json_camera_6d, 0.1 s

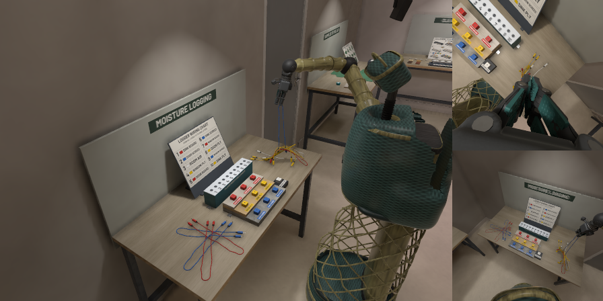R 334 -307 1842, -18 84 52, 9 -51 85, 2. Base. Camera 1166, -5 -85 -52
{"arm": {"position": [0.334, -0.307, 1.842], "rotation": [-0.981, -0.195, -0.016, 0.088, -0.512, 0.854], "gripper": 0.002}, "base": [0.000, 0.000, 0.000]}

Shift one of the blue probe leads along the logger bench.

{"arm": {"position": [0.332, -0.306, 1.841], "rotation": [-0.981, -0.192, -0.016, 0.087, -0.515, 0.853], "gripper": 0.001}, "base": [0.000, 0.000, 0.000]}
